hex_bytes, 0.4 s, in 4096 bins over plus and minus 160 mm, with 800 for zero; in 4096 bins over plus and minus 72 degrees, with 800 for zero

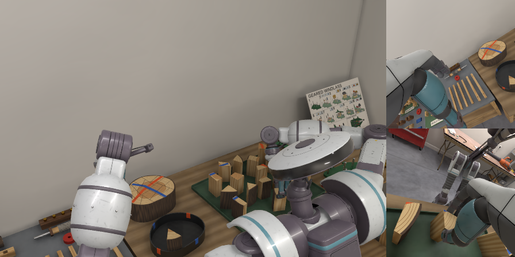R 374 1258 1541, 1 100 -2, 17 -2 -98, 40, tips 22 26 153, 29 87 155, 6 87 155. L -253 853 1063, 0 100 0, 52 0 -85, 119, tips 21 14 152, 30 -130 154, 6 -130 154. Base. Camera 1368, -1 52 86, 100 1 0

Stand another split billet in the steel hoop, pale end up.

805808638800800800CDA8078877DA80179B7E57FF7C47EE800800800800800800000800800800800800800800800800800800800
